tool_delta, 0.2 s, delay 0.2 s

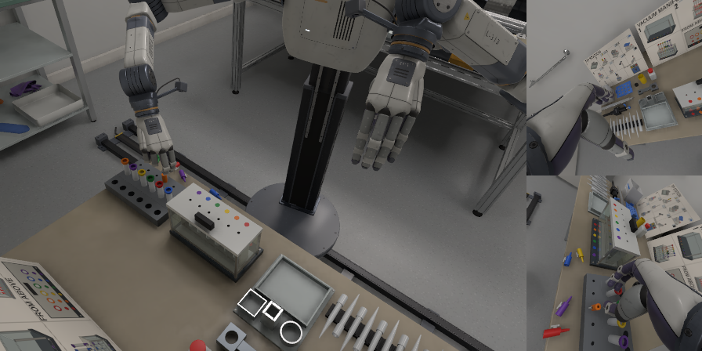R -203 683 702, 0 100 0, 46 0 -89, 26, tips 16 26 124, 24 67 125, 6 68 125, -10 40 66, -21 39 60. L 210 371 476, 0 100 0, 37 0 93, 96, tips 15 12 123, 21 -106 124, 4 -106 125, -13 -107 122, -28 -104 102. Camera 1593, 6 71 70, 100 -9 0

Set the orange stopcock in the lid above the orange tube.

R498479527500500492500t500499501m501501500r500500500l500500500 L500500500
